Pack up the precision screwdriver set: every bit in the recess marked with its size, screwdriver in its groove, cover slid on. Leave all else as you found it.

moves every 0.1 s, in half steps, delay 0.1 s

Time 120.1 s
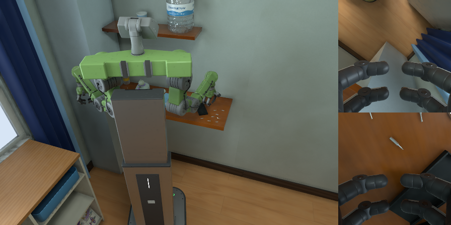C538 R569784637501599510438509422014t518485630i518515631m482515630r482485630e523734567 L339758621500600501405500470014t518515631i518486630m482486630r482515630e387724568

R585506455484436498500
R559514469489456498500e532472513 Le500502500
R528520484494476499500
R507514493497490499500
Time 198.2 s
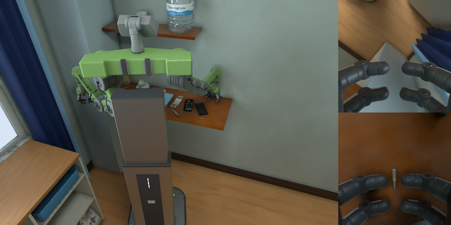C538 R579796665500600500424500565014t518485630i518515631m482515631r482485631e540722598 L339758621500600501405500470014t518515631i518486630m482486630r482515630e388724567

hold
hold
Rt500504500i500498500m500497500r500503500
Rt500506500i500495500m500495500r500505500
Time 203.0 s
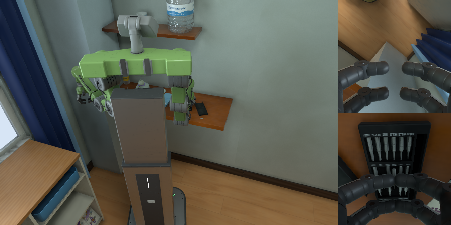C538 R527791650505594533401500516000t518493630i518507631m482506630r482494630e509751555 L339759621500600501405500470014t518515631i518486630m482486630r482515630e387724568

Rt500501499i500498499m500498499r500502499
R501498497t500499500i500501500m500501500r500499500
Rt500499500i500502500m500501500r500499500
Rt500498500i500502500m500502500r500498500
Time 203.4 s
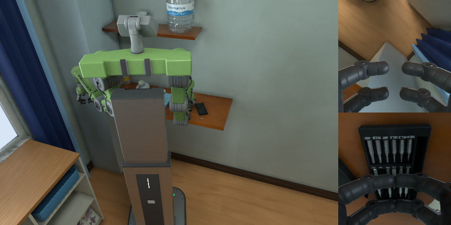C538 R527792649505594533401500516000t518493630i518507631m482506631r482493631e509751555 L339758621500600501405500470014t518515631i518486630m482486630r482515630e388724568

Rt500496500i500504500m500505500r500496500
Rr500496500
hold
Rt500499500r500498500
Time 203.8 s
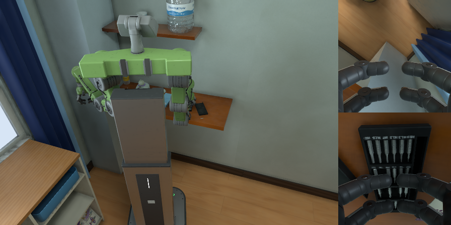C538 R527792649505594533401500516005t518490630i518510631m482510631r482491631e509751555 L339759621500600501405500470014t518515631i518486630m482486630r482515630e387724568

hold
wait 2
R497482499499498498500t500497500i500503500m500503500r500497500
R488466503499494498500
R458466515497488499500
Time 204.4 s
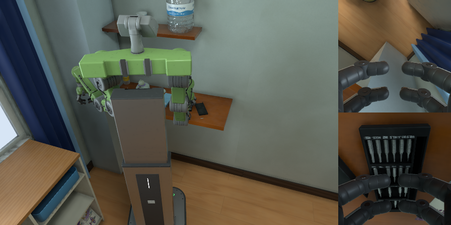C538 R527790649506594533401500515009t518488630i518512631m482513631r482487631e509751555 L339759621500600501405500470014t518515631i518486630m482486630r482515630e388724568

R426474529494482499500
R407486536492478498500
R399494539493476500500
R396498541493476500500
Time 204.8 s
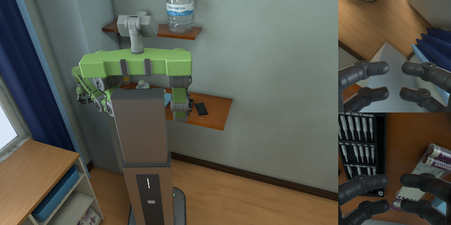C538 R512785655503595530400502503013t518485630i518515631m482515631r482485631e507749563 L339758621500600501405500470014t518515631i518486630m482486630r482515630e388724568

R396498541493476500500
R396498538496476500500
R398498537497476502500
R397498540495476503500
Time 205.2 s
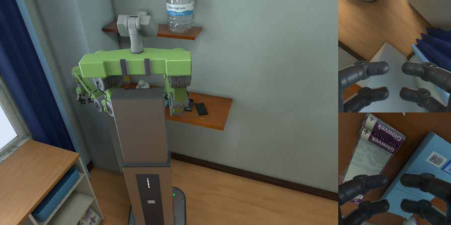C538 R489785664499597525401503484013t518485630i518515631m482515631r482485631e501744575 L339759621500600501405500470014t518515631i518486630m482486630r482515630e388724568

R397498540495476503500
R399502539497476502500
R410510534497478502500
R440516522499484503500
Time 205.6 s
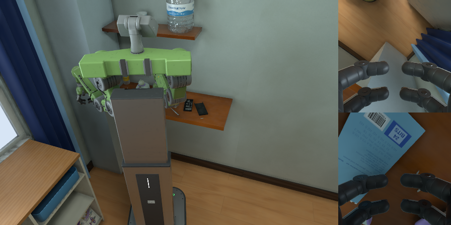C538 R465785673495598520406502467014t518485630i518515631m482515631r482485631e492737588 L339759621500600501405500470014t518515631i518486630m482486630r482515630e388724568

R473520510501492502500
R496514500
R503504498
hold
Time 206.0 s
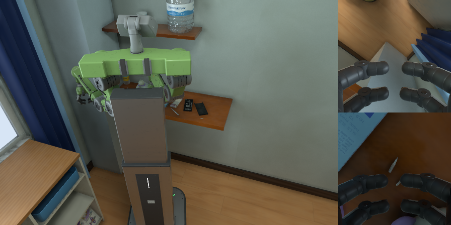C538 R456789677493598518409501459014t518485630i518515631m482515631r482485631e488733593 L339759621500600501405500470014t518515631i518486630m482486630r482515630e388724567

R502498499501500502500
R502498499
hold
R503504501
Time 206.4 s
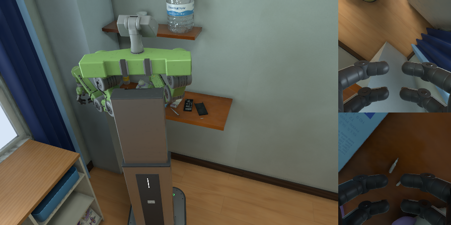C538 R456789677492598519409500459014t518485630i518515631m482515631r482485631e488733592 L339759621500600501405500470014t518515631i518486630m482486630r482515630e388724567

R503510501
R504520500
R504526500499500503500
R503520498
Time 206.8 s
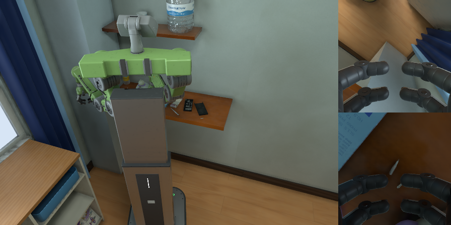C538 R457792677492598519409500459014t518485630i518515631m482515631r482485631e488733593 L339759621500600501405500470014t518515631i518486630m482486630r482515630e388724567

R502510499
R501506497
R501502497
hold
